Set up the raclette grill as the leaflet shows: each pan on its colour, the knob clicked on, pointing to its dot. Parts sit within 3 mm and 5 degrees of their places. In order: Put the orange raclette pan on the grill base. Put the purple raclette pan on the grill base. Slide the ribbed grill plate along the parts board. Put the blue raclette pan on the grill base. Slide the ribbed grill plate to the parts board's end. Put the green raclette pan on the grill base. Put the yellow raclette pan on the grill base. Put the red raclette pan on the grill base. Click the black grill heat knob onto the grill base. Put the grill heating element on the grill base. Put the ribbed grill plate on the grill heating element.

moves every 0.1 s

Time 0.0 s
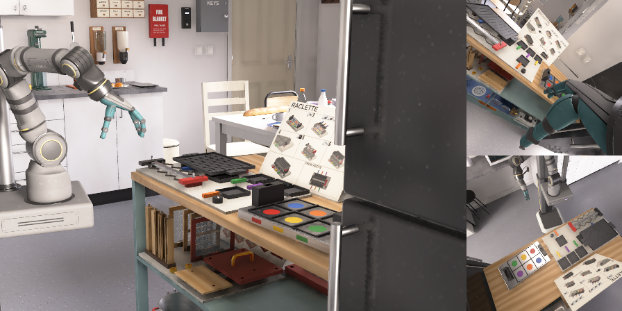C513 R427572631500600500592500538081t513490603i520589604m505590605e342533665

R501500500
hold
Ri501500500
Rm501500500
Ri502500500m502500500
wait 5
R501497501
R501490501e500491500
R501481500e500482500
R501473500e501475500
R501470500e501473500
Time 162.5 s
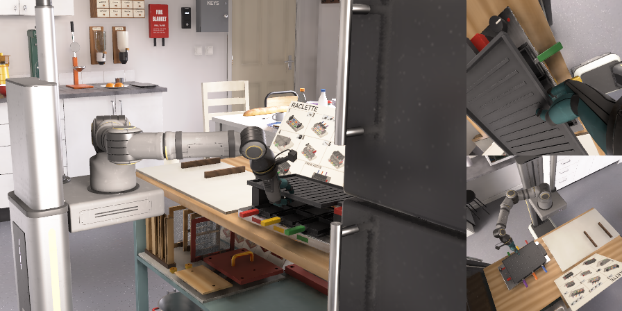C513 R537610625562529573480596480000t513536602i520547604m506548604e434574605

Rt500510496m499491495
hold
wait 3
R500500501t500505498i499495498m499495498
Rt500501500i500499500m500499500
Rt500499500i500501500m500501500
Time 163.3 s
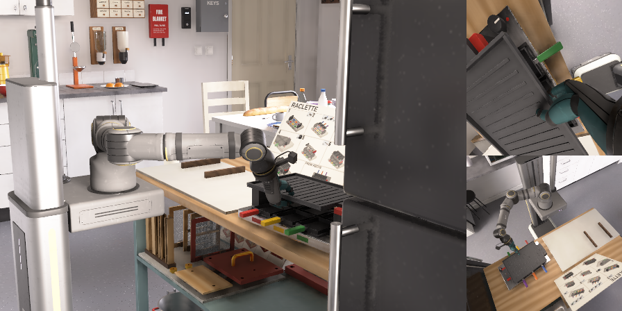C513 R537611625562529573480596480000t513536602i520548605m506549605e434575605

Rt500498500i500501500m500501499
Rt500497500i500502499m500502499
Rt500497500i500502499m500502499
Rt499492501i500506500m500505500
Rt500492502m500504501
Rt500493501i500503501
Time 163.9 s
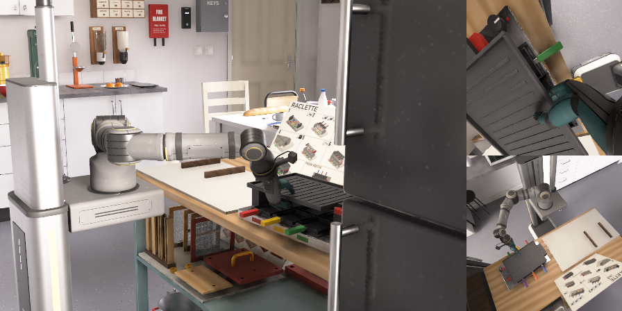C513 R537611625562529573480596479013t512528603i520554605m506554604e434575605

Rt500495501
R500500500
R498500499
R494499496
R488499492
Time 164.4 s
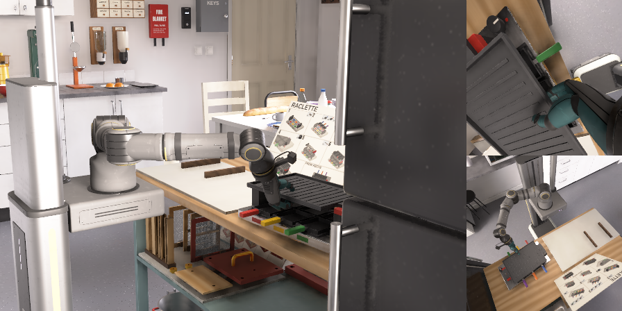C513 R537611624562529573480596479019t512524604i520555605m506555605e433575604

R482499486
R476499482
R472497479
R471494478
R472487479t500494500i500506500m499506500
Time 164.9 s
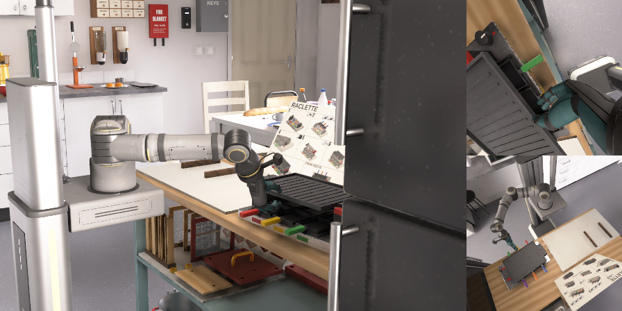C513 R527610616562529573480596479019t512524604i520555605m506555605e424575602

R475478481t500489500i500511500m499511500
R480468486t500484500i500516500m500516500
R486461490t500483500i500516500m500517500
R491462494
R495470497i500506500m500506500
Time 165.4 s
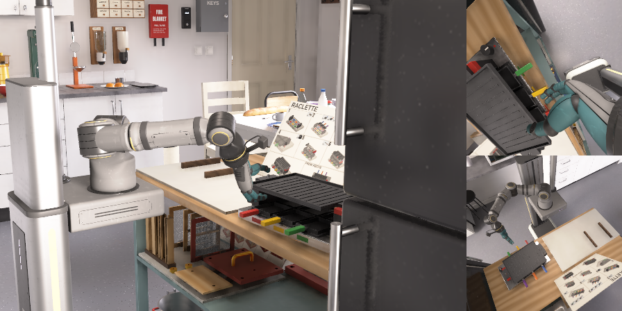C513 R519598610562529573480596479057t512505605i520574605m505575605e418570602

R497480499
hold
R500495500
hold
hold
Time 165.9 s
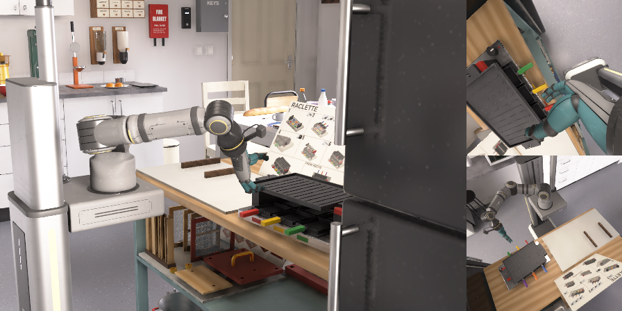C513 R518592609562529573480596479062t512502604i520576605m505576605e418567602

R501500501
hold
hold
R501501501
R502501501
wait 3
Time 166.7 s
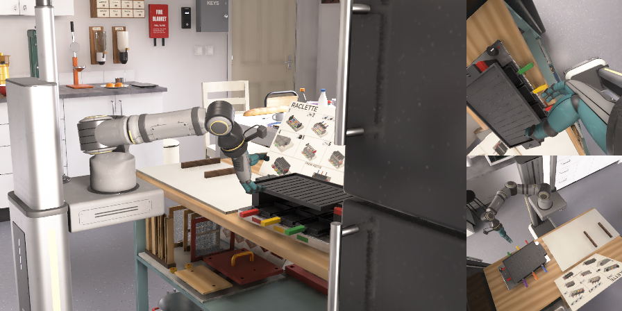C513 R518593609562529573480596479062t512502604i520576605m505576605e418567602

hold
hold
hold
hold
hold
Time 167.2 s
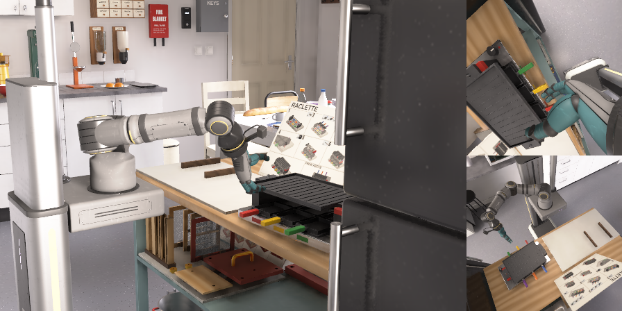C513 R518593609562529573480596479062t512502604i520576605m505576605e418567602

hold
hold
hold
hold
hold
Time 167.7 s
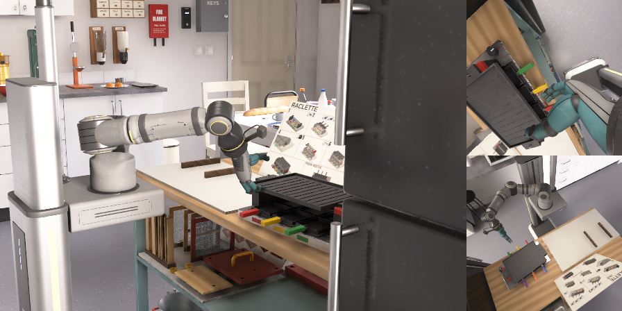C513 R518593609562529573480596479062t512502604i520576605m505576605e418567602

done
